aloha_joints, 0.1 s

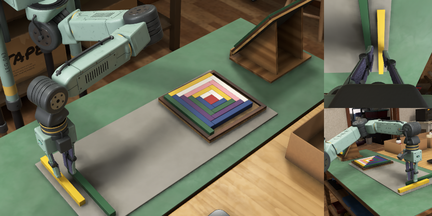R joints -25 108 87 105 -108 -89 -78, 640 -240 857, 0 0 -100, -5 -100 0, 24. Torso joints 570. Base. Camera 1419 -580 1769, -57 50 -66, 66 75 0
[-0.430, 1.886, 1.511, 1.840, -1.889, -1.545, -1.369, 0.20, 0.570, 0.000, 0.000, 0.000]

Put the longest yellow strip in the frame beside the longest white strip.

[-0.409, 1.883, 1.519, 1.832, -1.886, -1.538, -1.411, 0.20, 0.570, 0.000, 0.000, 0.000]
